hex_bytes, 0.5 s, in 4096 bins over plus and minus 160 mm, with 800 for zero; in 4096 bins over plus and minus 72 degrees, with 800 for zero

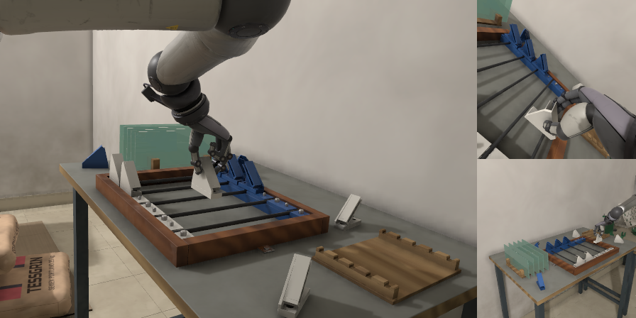R -47 187 743, -7 99 12, 83 -1 56, 20, tips 11 24 104, 19 56 105, 5 57 105, -8 36 47. Base. Camera 1113, 2 22 98, 100 -7 0

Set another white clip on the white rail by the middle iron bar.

C2754493680380C7F3EF2800800800800800800800800800800800800800800800
